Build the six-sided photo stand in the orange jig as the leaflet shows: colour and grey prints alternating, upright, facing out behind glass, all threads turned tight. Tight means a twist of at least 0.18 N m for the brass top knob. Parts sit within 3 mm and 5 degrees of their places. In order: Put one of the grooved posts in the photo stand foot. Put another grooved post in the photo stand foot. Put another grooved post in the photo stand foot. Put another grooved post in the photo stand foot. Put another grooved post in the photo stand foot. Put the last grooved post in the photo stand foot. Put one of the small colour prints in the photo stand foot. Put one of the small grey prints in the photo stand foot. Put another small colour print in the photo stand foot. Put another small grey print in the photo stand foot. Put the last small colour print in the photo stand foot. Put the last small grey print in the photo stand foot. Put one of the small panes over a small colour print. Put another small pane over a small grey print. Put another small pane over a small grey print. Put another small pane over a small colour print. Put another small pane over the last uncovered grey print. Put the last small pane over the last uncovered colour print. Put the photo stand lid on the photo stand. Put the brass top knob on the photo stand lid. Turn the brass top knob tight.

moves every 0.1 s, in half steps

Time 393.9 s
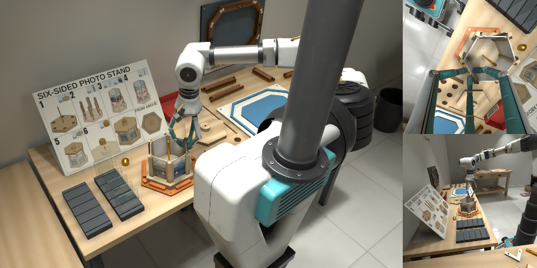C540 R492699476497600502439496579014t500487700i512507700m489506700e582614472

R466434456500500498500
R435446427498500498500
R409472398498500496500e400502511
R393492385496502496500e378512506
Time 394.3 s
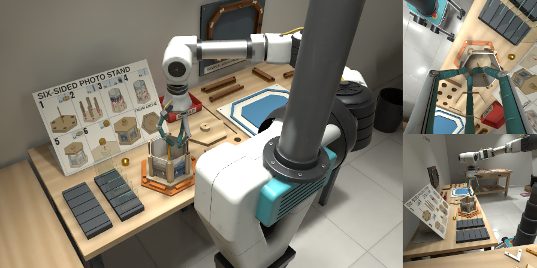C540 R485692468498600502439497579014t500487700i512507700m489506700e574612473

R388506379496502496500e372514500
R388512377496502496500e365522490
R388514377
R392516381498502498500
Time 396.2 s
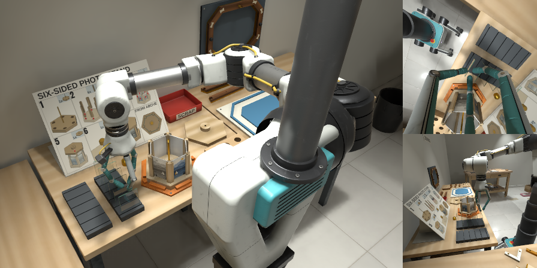C540 R450702430501600498441502581014t500487700i512507700m489506700e530621466

R500552494t500504500i497498500m503499500
R502538494t500506500i495497500m504498500
Rt500506500i495497500m504497500
R500508498500500500500t500506500i495497500m504497500
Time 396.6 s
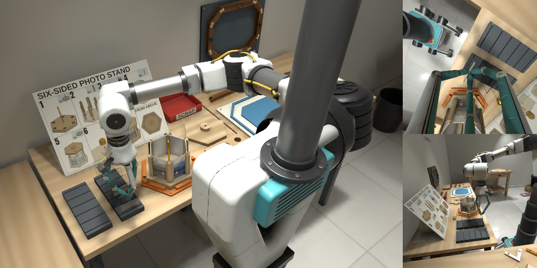C540 R450709430501600498441502581006t500491700i508505700m492505700e530624465

Rt500501500i499499500m505497500
Rt500500499
Rt500507497i494495497m504496497
Rt500514495i486491494m511492494
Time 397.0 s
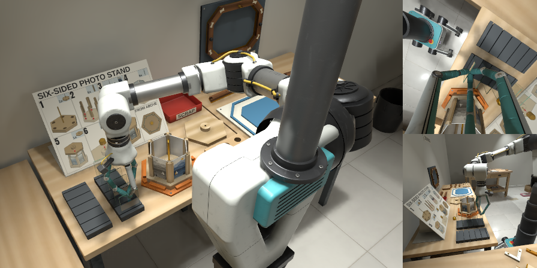C540 R450709430502600498441503581001t500493700i506504700m495504700e530625465

Rt500519493i479487490m519488490
Rt500519493i479487490m520487490
R500492496t500518493
R500470498
R500438498m519487490
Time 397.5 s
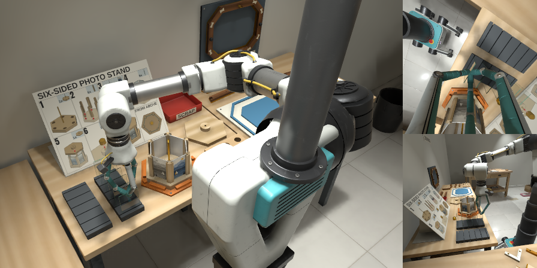C540 R450708430502600498441503581000t500495699i504504699m496504699e530624465

R500398502502500498500
R504368506504500496500
R525358521506500496500
R548362540508498494500
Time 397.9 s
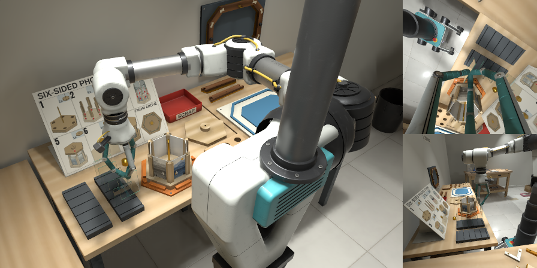C540 R451688432503600500441502581000t500495699i504504699m496504699e530615467

R579392564508498494500
R602424583508498494500
R619458597508500494500
R623478599508500494500
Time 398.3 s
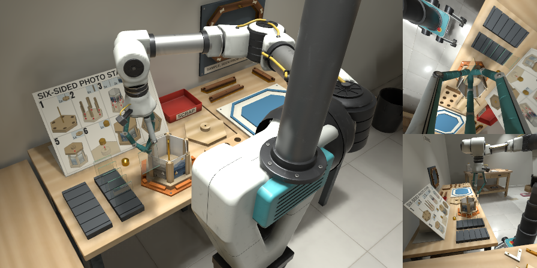C540 R465677443505600504441500581000t500495699i504504699m496504699e544606473

R614492591506500494500
R600498578506500494500
R575508559
R552514540
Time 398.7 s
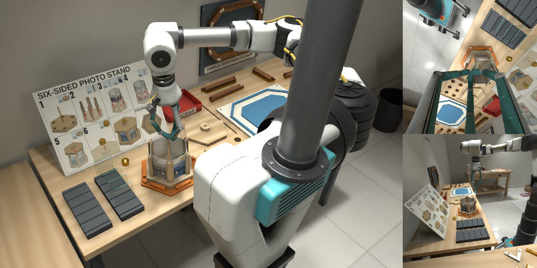C540 R483677458508599507441499581000t500495699i504504699m496504699e562605475

R529514521
hold
hold
hold
R500498498
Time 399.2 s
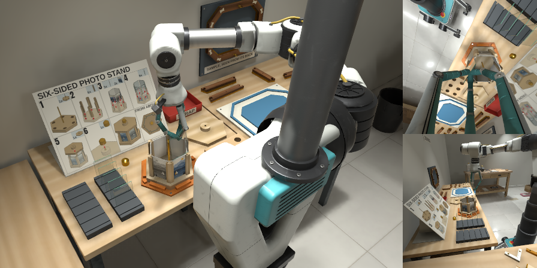C540 R486678460509599507441499581000t500495699i504504699m496504699e565605475

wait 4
Rm518487491
hold
hold
R498498498
R496500498500498500500
R494502500
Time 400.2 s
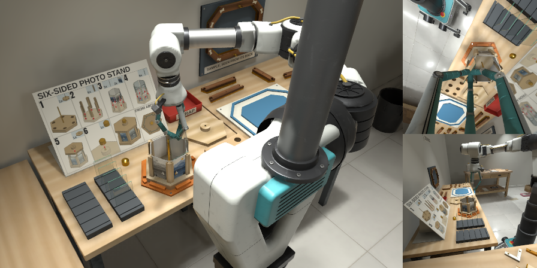C540 R486679460509599507441499581000t500495699i504504699m496504699e566605475

R494504498
R496506498
R498508496
R498508496
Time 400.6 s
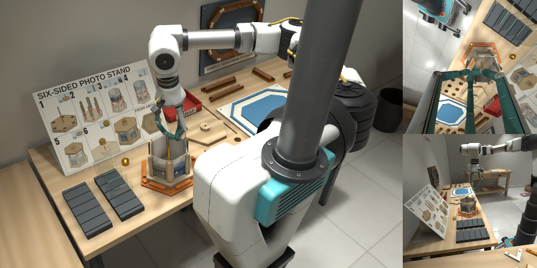C540 R485680461509599507440500580000t500495699i504504699m496504699e565606475

R496508492
R494508492
R494508492
R496510494
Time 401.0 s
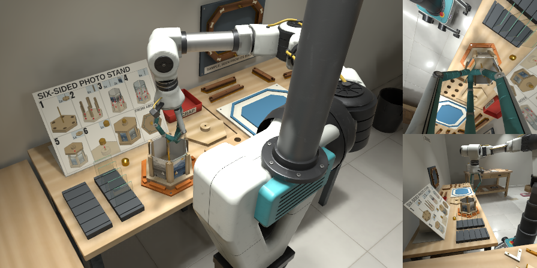C540 R484682460509599507440500580000t500495699i504504699m496504699e564607475

R500510496
R500508498
hold
hold
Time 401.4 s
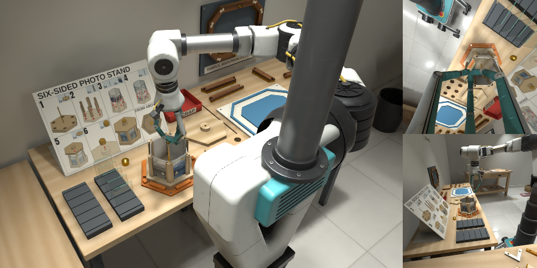C540 R484683460509599507440500580000t500495699i504504699m496504699e564607475

hold
R500498496
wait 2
R508508502496500506500
R514518507491502512500
R519534511489502517500
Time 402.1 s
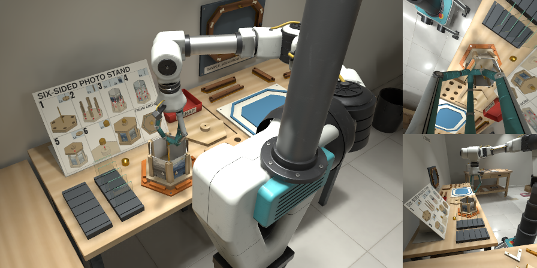C540 R485685461505600504441500580000t500495699i504504699m496504699e567608474

R519546511489502517500
R512560507t499518492i480486489m517488491
R506570502t499518492m518488491
R502566498t499518492
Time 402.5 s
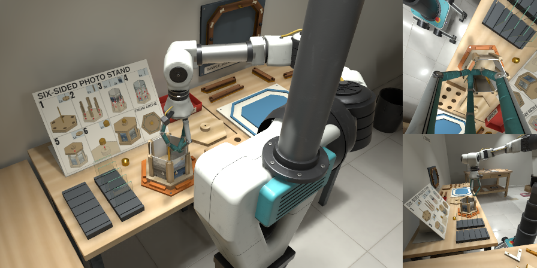C540 R487695462499600500441499581000t500495699i504504699m496504699e574613473

R500554496t499517493m517488491
R500534496i480486490m519487490
hold
hold
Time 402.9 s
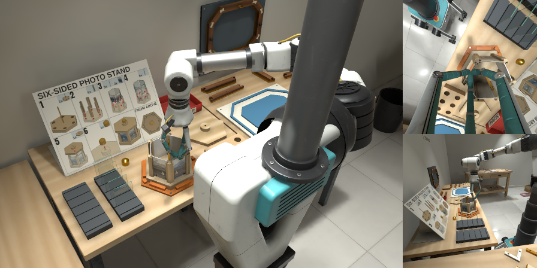C540 R487701462499600500441499581000t500495699i504504699m496504699e574616473

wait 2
Rt500513495i485490493m514490493
Rt500504499i495496498m505497498
Rt500499500i501500500m499500500
Rt500499500i501501500m499501500
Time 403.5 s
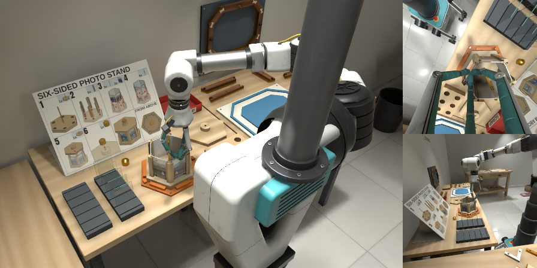C540 R487701462499600500441499581001t500493700i505505700m495505699e574616473

Rt500499500i501501500m499501500
Rt500499500i502501500m498501500
Rt500495500i505502500m496502500
Rt500495500i506501500m496501500
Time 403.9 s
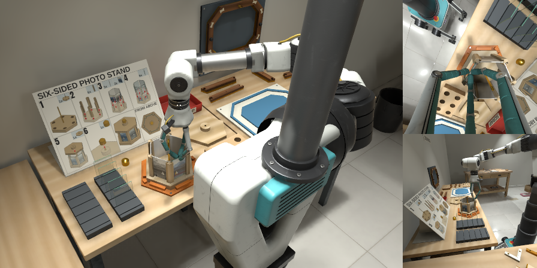C540 R487701462499600500441499581005t500492700i507506700m493506700e574616473

Rm496500500
hold
hold
R498496498
hold
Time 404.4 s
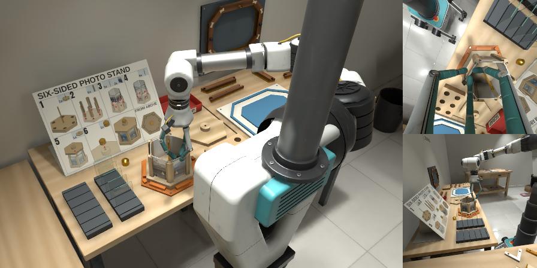C540 R487701462499600500441499581014t500487700i512507700m488507700e574616473

hold
R500492496
R500482496
R498470494
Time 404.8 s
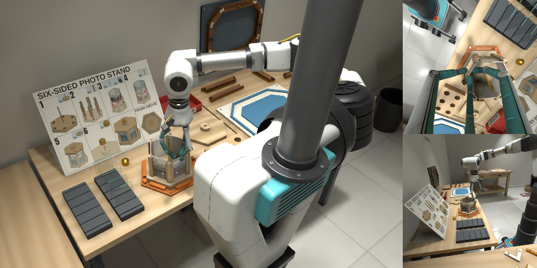C540 R486700462499600500441499581014t500487700i512507700m488507700e574615473

R481456487
R459452474
R420466450498500498500
R383488427
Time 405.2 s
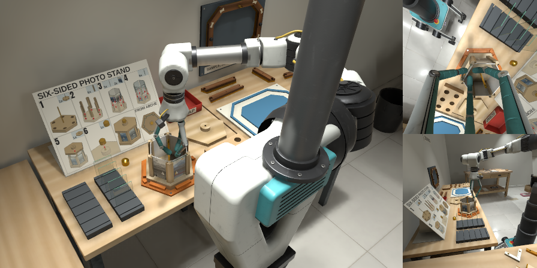C540 R483694460499600500441499581014t500487700i512507700m488507700e569614474

R356510410498500496500
R344522405
R354526409498500498500
R370528418498502498500
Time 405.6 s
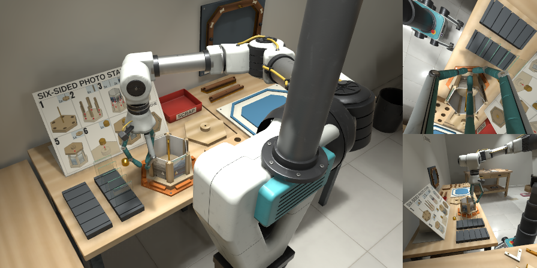C540 R458696445501600499441502581014t500487700i512507700m488507700e542618470

R401530436
R430532455
R461524474
hold
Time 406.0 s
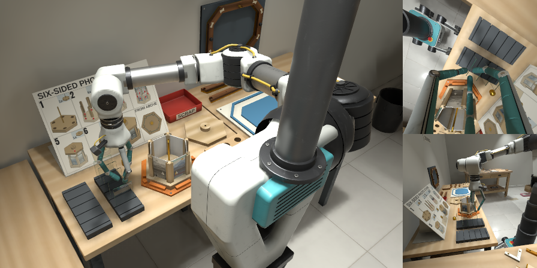C540 R445701437502600498442503581014t500487700i512507700m488507700e528621465

hold
hold
hold
hold
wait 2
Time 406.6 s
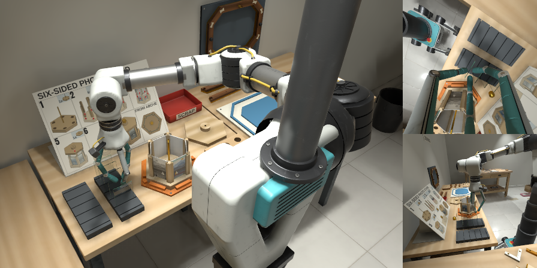C540 R444702437502600498442503581014t500487700i512507700m488507700e528621465

R500514496
R500528496
R502540496
R502538498t500503500i497498500m502498500
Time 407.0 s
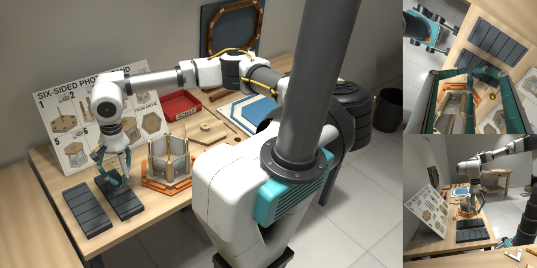C540 R444706437502600498442503581014t500487700i512507700m488507700e527623464

R500528498t500506500i495497500m504497500
R500516498m504497500
Rt500506500i495497500m505498500
Rt500501500i495497500m505497500
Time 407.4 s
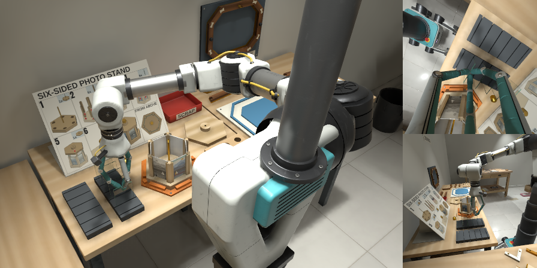C540 R444709437501600498442503581003t500493700i507505700m493505700e527625463

Ri499499499
Rt500505498i496496498m504497498
Rt500513495i489493494m510493494
Rt500519493i481488491m517489491
Rt500519492i480487490m519487490
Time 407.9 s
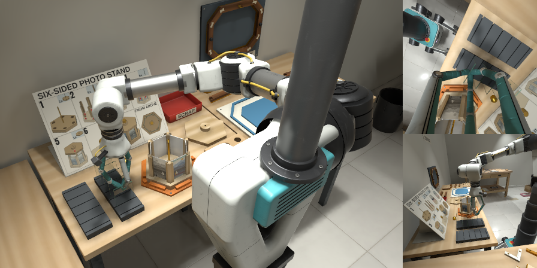C540 R444709437502600498442503581000t500494699i505504699m495504699e528625464

R500492496t500518493
R498468498t500517493i481486490
R498436500
R504394506
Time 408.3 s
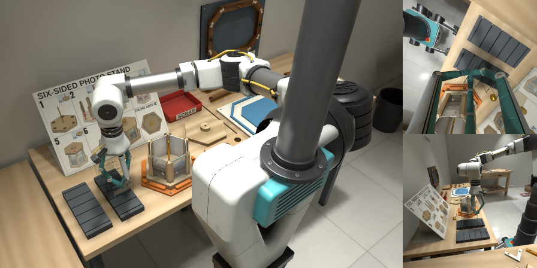C540 R444708437502600498442503581000t500495699i504504699m496504699e528623464

R513366513502504500500
R536362532504528498500
R556376551504558494500
R575406569506592490500
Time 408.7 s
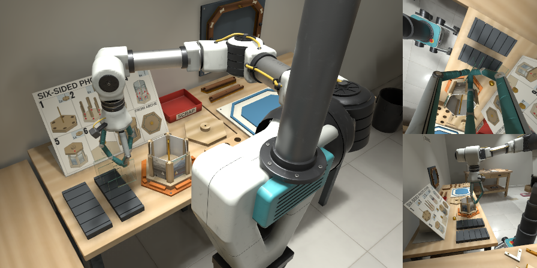C540 R448686441502600499452502587000t500495699i504504699m496504699e532613468

R584436578505614488500
R584460578505622486500i482485490m518486490
R580474576503618486500
R567490561501592488500
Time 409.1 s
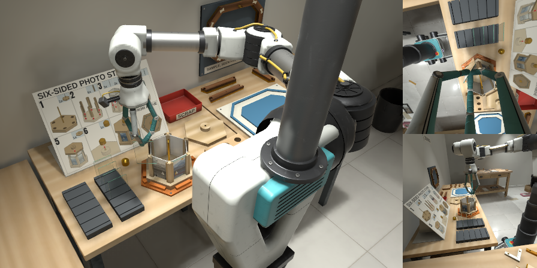C540 R462678454508600498512501599000t500494699i504504699m496504699e543609472

R550504546502564492500
R531508525502536494500
hold
R504500502
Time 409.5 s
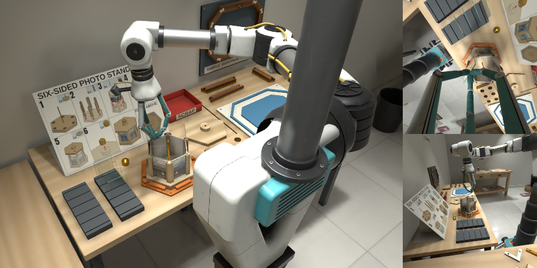C540 R469678460510599496540500592000t500494699i504504699m496504699e549610473

Rm517485490
hold
hold
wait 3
R500498498i483484491m517485491
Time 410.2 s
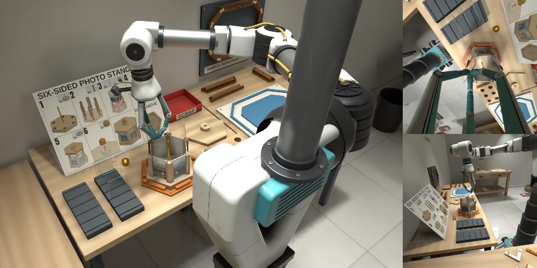C540 R469678460511599496540499592000t500494699i504504699m496504699e549610473

R500502502
R500504504
hold
R498506500
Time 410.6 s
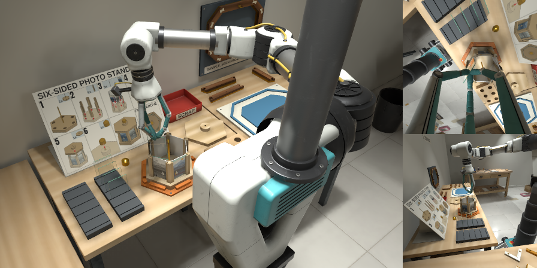C540 R469679461511599496540499592000t500494699i504503699m496503699e549610473

R498508498
R496510498
R494508500
R492506500
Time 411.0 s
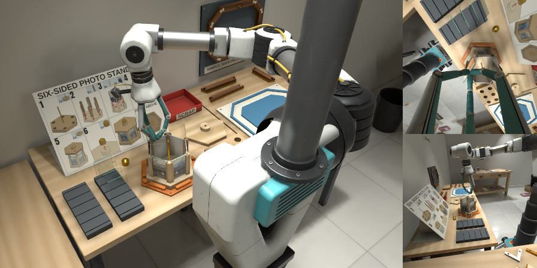C540 R468681461511599496540499592000t500494699i504503699m496503699e549611473

R494508498
R496508498
R500510498
R502508498
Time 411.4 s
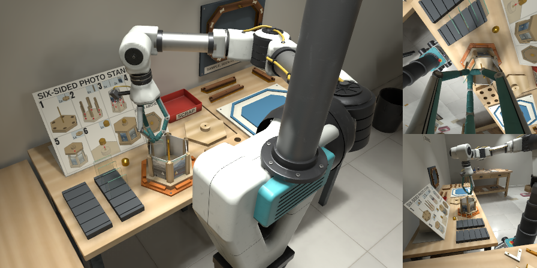C540 R468683462511599496540499592000t500494699i504503699m496503699e548611473

hold
R500502496m516485491
hold
hold
hold
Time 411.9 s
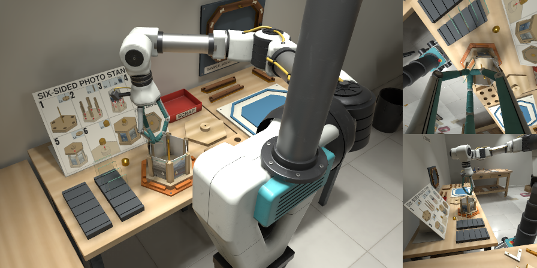C540 R468683462511599496540499592000t500494699i504503699m495503699e548612473

hold
R510506494502500508500
R518516491505500516500
R522532489507500520500i484484491m515485491
R520544491507500518500
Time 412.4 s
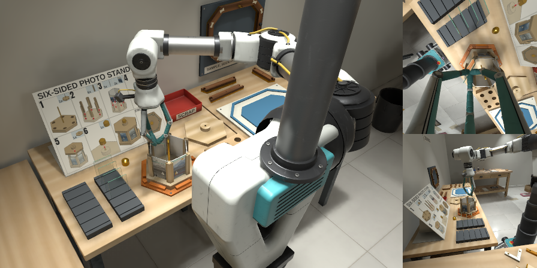C540 R469686461505600498540500592000t500494699i504503699m495503699e554613473

R514560491505500512500
R506570494
R502568496i480488490m519489491e510524496
R500556498
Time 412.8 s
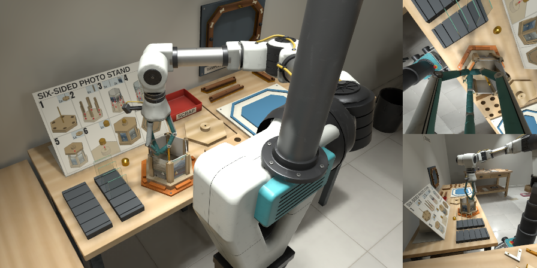C540 R470696461500600500540500592000t500494699i504503699m495503699e558618473

R500536498
hold
hold
hold
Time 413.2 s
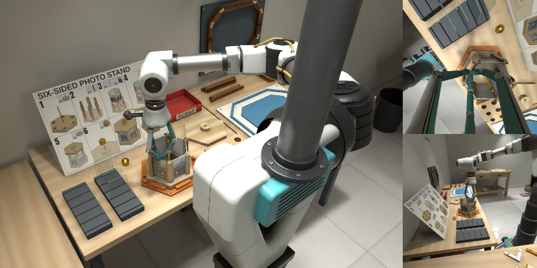C540 R470701461500600500540500592000t500494699i504504699m496504699e558619472

hold
Rt500513495i485490493m515491493
R500496496t500504499i495496498m505497498
Rt500499500i501500500m499500500
Rt500499500i501501500m499501500
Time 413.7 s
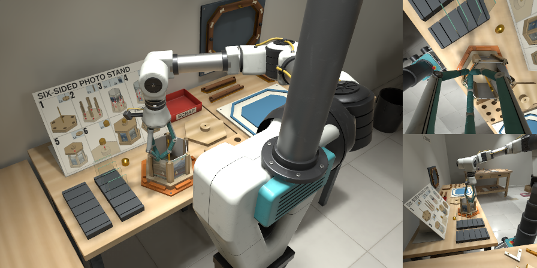C540 R470701461500600500540500592002t500492700i505504699m494505699e558619472

Rt500499500i501501500m499501500
Rt500498500i502501500m498501500
Rt500495500i505502500m496502500
Ri505502500m496501500
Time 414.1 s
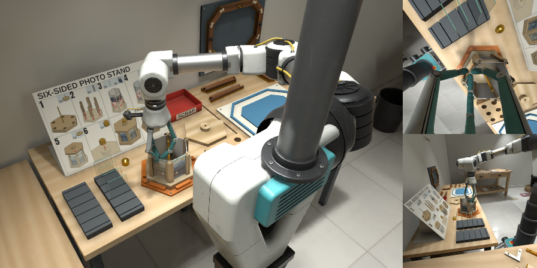C540 R470701460500600500540500592010t500488700i509506700m491506699e558619472

Ri504501500m497501500
Rm498500500
hold
R500496498
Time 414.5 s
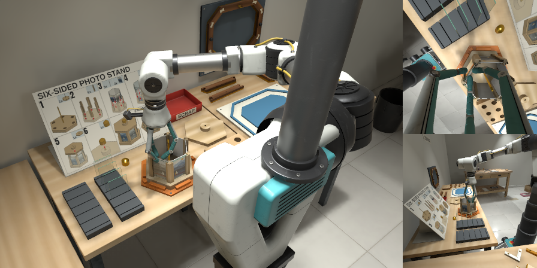C540 R470701461500600500540500592014t500487700i511507700m489507699e558619472

hold
hold
R500494498
R500482498
R496470494
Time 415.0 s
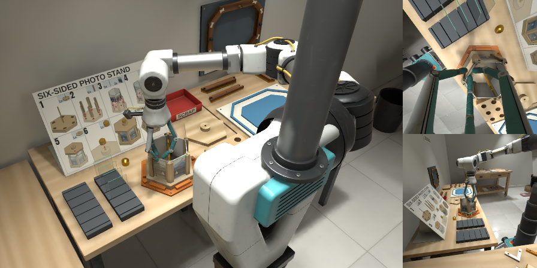C540 R470700461500600500540500592014t500487700i511507700m489507699e558619472

R481456485
R457454472
R416472450498500498500
R379498429
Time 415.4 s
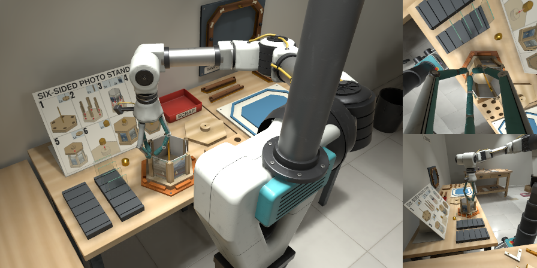C540 R463694456500600499540501592014t500487700i511507700m489507699e552617472

R362522420498502496500
R366532422498502498500
R395536437
R428536453
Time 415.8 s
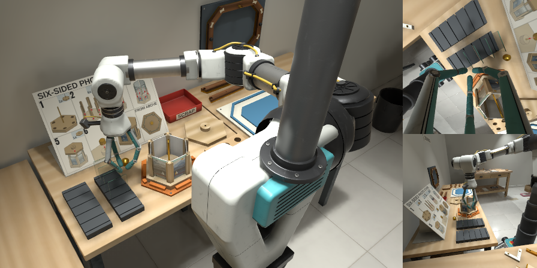C540 R443699445502600498541501591014t500487700i511507700m489507699e530620466

R461526472
hold
R496504494500500500500
hold
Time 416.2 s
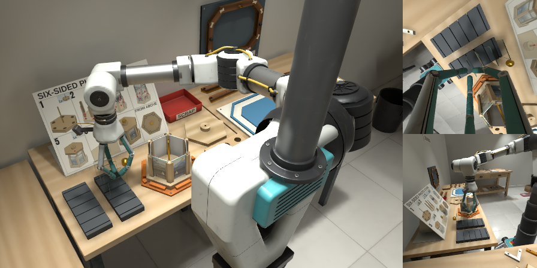C540 R439702443502600498541501591014t500487700i511507700m489507699e525622463

hold
hold
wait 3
R500514498
R500530498500498500500
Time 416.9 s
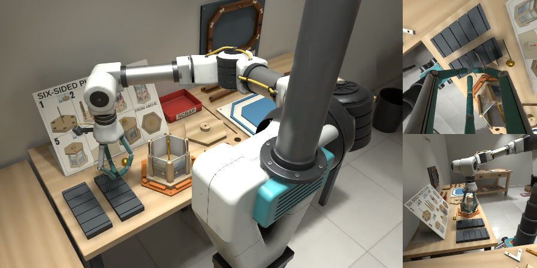C540 R439702443502600498541501591014t500487700i511507700m489507699e525622463

R502540498
R502540498t500504500i498498500m502499500
R502528498t500506500i496497500m504497500
Rt500506500i496497500
